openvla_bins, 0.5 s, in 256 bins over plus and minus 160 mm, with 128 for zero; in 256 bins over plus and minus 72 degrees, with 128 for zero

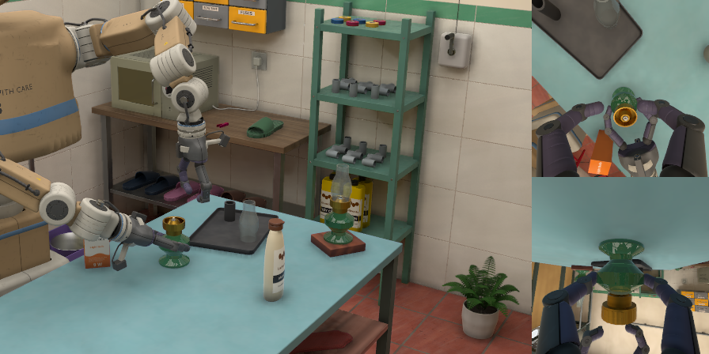R -206 143 1815, 61 25 76, -71 -26 66, 61, tips 0 -39 146, 0 38 146. L -157 47 1822, 1 94 35, 50 30 -81, 43, tips 0 30 130, 0 -30 131. Base. Camera 1542, 3 -94 -34

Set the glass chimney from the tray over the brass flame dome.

129 128 129 128 128 128 93 128 128 128 128 128 128 201 108 179 130 162 133 88 128 128 128 128 128 128 128 128 128
